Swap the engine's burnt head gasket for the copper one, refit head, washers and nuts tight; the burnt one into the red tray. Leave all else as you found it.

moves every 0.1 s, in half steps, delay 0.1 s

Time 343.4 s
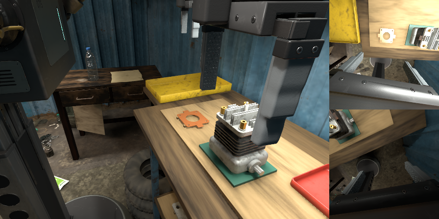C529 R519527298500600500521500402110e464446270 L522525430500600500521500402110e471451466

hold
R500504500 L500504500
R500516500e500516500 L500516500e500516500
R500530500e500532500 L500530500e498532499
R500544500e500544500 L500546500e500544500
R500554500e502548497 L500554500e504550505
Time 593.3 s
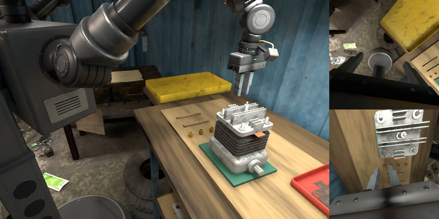C529 R562565395500600500414500449025e524473346 L464553507500600500580500439110e402479500

R480546580500450500500e531528555
R485568561502450501500e533536549
R491586537502452501500e531538541
R495596518502456501500e530544531
R498598506501460498500e530548524
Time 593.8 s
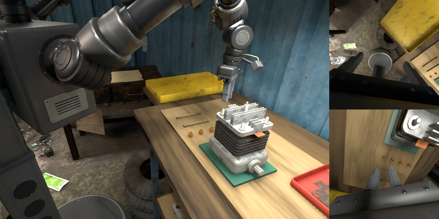C529 R558581411500600499443499418025e530479362 L464553507500600500579500439110e402479501

R500596500501464498500
R500584500500468500500
R500564500502476501500
R500538500503484499500
R498516499
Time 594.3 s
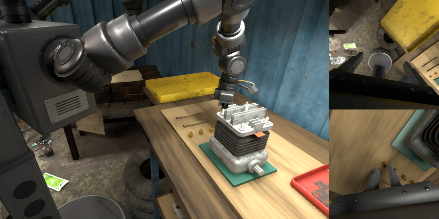C529 R558602412500600500468500405025e537490368 L464553507500600500580500439110e402479500

hold
hold
hold
R500512500
R500526500500498500500
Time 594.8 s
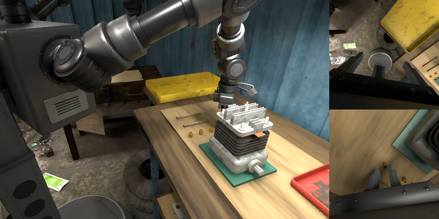C529 R558603412500600500469501405025e538491368 L464553507500600500580500439110e402479500

R501534498
R500532500499498502500
R498520499
hold
hold
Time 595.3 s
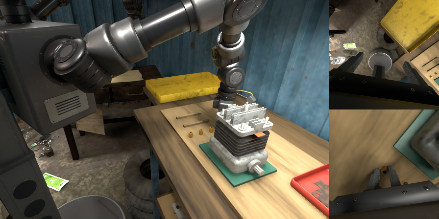C529 R558610412500600500470500404025e539495371 L464553507500600500580500439110e402479500

R500498500501500498476
hold
R500500500
hold
hold
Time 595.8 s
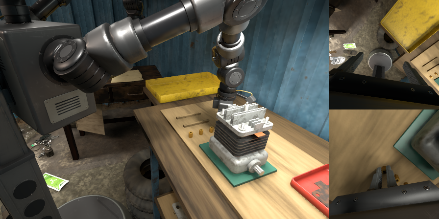C529 R558610412500600500470500404013e540495370 L464553507500600500580500439110e402479500

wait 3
R500480500
R500454500
R500424500500502500500
R498404499497504501500
R497392501497506501500e468442475
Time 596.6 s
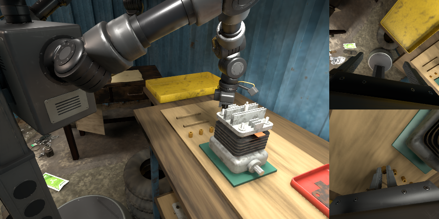C529 R558599412500600501470501405013e537490368 L464553507500600500580500439110e402479500

R498390499500506500500e467444474
R503394488500506500500e464446467
R508398472500506500500
R513414449499506502500
R518434426497506501500
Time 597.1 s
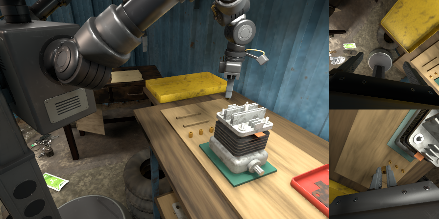C529 R559572408500600501465501406013e528476360 L464553507500600500580500439110e402479500

R522462410498506499500
R524484404500506500500
R519496417
R515500439
R508500469
